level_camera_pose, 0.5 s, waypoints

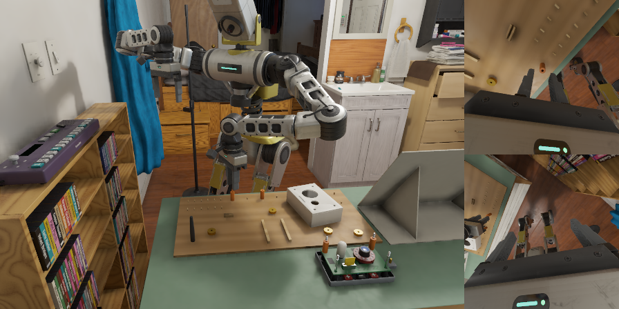R -235 242 1084, 0 100 0, -78 0 63, 110. L -1 494 889, 0 100 0, -46 0 89, 30. Base. Camera 569, 0 40 92, 100 0 0
R441560521500600500422500563110 L500624472500600500454500589030 B500500500

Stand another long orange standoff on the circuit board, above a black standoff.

L500626473500600500453500589030
